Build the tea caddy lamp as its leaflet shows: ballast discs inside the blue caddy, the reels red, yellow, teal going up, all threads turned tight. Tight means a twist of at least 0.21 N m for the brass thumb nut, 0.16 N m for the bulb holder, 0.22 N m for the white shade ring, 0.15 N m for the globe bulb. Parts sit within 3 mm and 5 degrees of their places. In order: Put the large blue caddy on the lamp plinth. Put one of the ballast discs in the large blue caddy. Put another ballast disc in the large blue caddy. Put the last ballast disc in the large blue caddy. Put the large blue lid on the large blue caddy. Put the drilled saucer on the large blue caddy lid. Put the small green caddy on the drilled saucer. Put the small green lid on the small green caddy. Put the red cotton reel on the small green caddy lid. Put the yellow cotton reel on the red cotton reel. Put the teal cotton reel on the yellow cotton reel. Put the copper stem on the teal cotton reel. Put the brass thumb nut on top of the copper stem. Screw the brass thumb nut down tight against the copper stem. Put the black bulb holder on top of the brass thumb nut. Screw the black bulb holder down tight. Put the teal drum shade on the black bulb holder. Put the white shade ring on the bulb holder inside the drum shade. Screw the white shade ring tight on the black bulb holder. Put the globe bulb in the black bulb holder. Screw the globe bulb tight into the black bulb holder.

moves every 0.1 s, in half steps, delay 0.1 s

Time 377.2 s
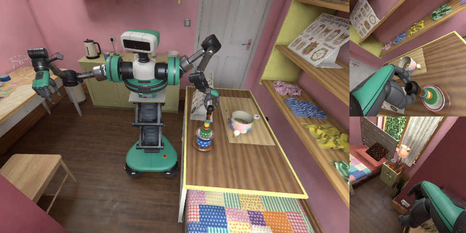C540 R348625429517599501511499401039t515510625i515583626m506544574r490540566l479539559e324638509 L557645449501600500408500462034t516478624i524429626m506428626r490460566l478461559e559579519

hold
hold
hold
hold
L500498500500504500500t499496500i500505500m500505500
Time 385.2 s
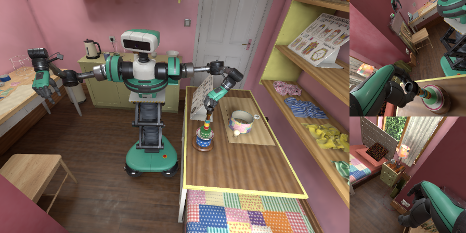C540 R349625429517599501511499401039t515510625i515583626m506544574r490540566l479539559e324638509 L557646449500600501592500538025t515473624i524432625m506432625r490458556l478458551e578622533

L497500504499388498500t501501500i500498500m500497500
L497498504499380498500t501502500i500498500
L496498502497380499500m500498500e464450575
L497498499497382499500t500503500m500499500r500501501l500501501
L497500499497384499500r500501502
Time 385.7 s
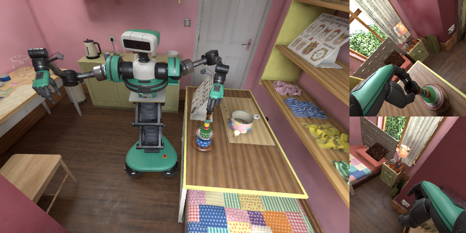C540 R348625429517599501511499401039t515510625i515583626m506544574r490540566l479539559e324638509 L557646449500600501522499598031t515475624i524429625m506429625r490458556l478458551e572611553

L497500499499388498500r500502503l500501504
L497498499498386496500t500501500r500501505
L499498498498384496500t500501500
L499498498496412497500m501500500l501502503
L499500498497456499500r500500502l501502503
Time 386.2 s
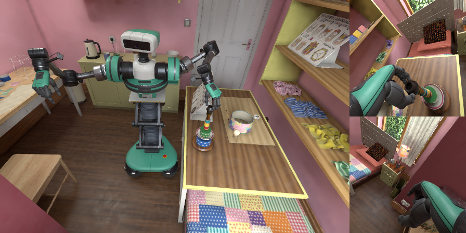C540 R348625429517599501511499401039t515510625i515583626m506544574r490540566l479539559e324638509 L556646449500600500431500573034t515477624i524429625m506429625r490460561l478460555e567595551

Lr500500502l501501503
Lr500500502
Lr500500502
Lt500501500r500500502l500500501
Lt500500501l500500501
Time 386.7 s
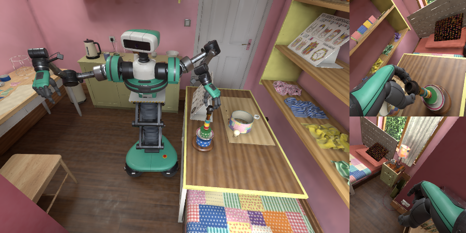C540 R349625429517599501511499401039t515510625i515583626m506544574r490540566l479539559e324638509 L556646449500600499424500565034t515478624i524429625m507429625r490460565l479461559e567593547

L502500499502502499500t500494500i500506500m500506500
L500500500502504499500t500495500i500505500m500504500
L501500502500508500500t500493498i500503499m500504499l500500499
L499500503501508502500t501488497i499505499m499506498r500500497l500500498
L498498501500514500500t502480493i499509497m499509496l501500497
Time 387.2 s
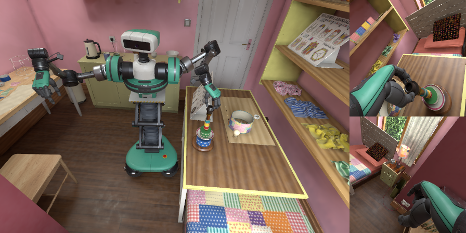C540 R349625429517599501511499401039t515510625i515583626m506544574r490540566l479539559e324638509 L557646449500600500427500568026t515473624i524432625m507431625r490460565l479461559e567594547

L498498501500524500500t501481494r500500497
L500498500500534500500t501481494i499511497m500511496r500500497l501499497
L501500502501542502500r500500497
L500500500501546502500l500500498
L498502501498548501500m500510497r500500497l500500498
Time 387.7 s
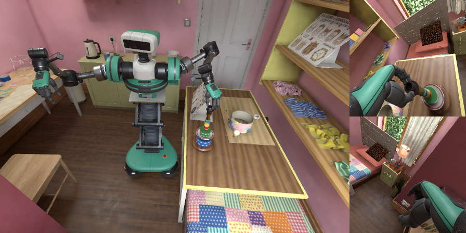C540 R349625429517599501511499401039t515510625i515583626m506544574r490540566l479539559e324638509 L557646449500600501447500585023t516471623i524433625m506432624r490460560l479460555e567597552

L498502501500548500500
L498502501500548500500
L498504501501548502500t498481494i498511497r499499498l500499498
L498504501501548502500
L498504501501548502500
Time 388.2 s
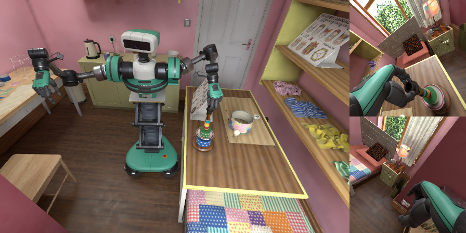C540 R349625429517599501511499401039t515510625i515583626m506544574r490540566l479539559e324638509 L557646449500600500484500599023t518471624i523432625m506433624r490460557l479460552e567603557

L498504501501548502500t496481494r500498499l500499499
L500504500500540500500
L500504500500530500500t494481494
L498504501503520501500
L498504501503518501500
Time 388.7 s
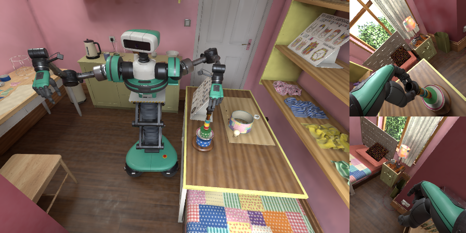C540 R349625429517599501511499401039t515510625i515583626m506544574r490540566l479539559e324638509 L557646449500600499517501599022t519471624i523432625m505434624r490458556l478459551e570609556

L496504502503518501500t492481493m501507497
L496502502500518500500
L496502502502512499500
L500500500500496500500
Lt491482494
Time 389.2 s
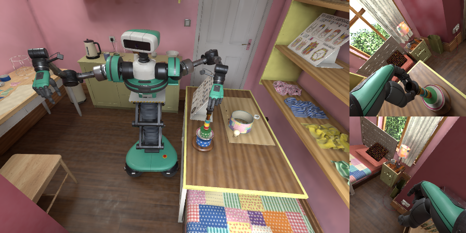C540 R349625429517599501511499401039t515510625i515583626m506544574r490540566l479539559e324638509 L557646449501600499528500596023t519471624i523432625m505434624r490458556l478459551e571611555

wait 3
Lt495488497i500507499m500504499
Lt500498500i500501500m500501500
Lt501501500i500499500m500499500
L500500500t500501500i499498500m500498500
Lt500502500i500498500m500498500
Lt500502500i500498500m500497500
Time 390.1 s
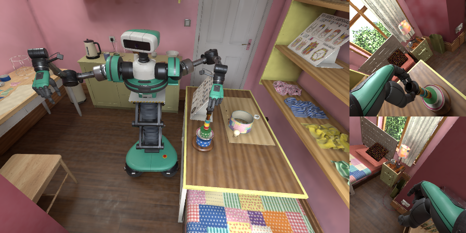C540 R348625429517599501511499401039t515510625i515583626m506544574r490540566l479539559e324638509 L557646449500600499524501597028t517474624i523430625m505432624r490458556l478459551e571610555

Lt499509500i500493500m500492500r500501502l500501501
Lt499514500i500487500m501487500r500501504l500501503
Lt499517500i500484500m501484501r500503505l501503504
Li500489500r500501506l501501505
Lt499507500
Lm500498500r500499503l500500503
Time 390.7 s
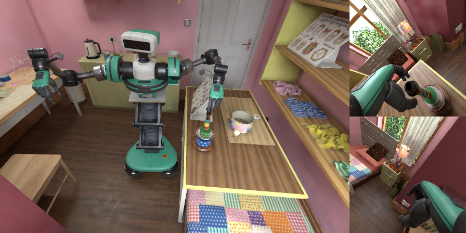C540 R348625429517599501511499401039t515510625i515583626m506544574r490540566l479539559e324638509 L557646449500600499524501597061t516491624i523414625m506415625r490460561l479461555e571610555

Lr500500502
Lr500500502l500500502
hold
L500498500
L501490502500498500500
L510470506500494500500
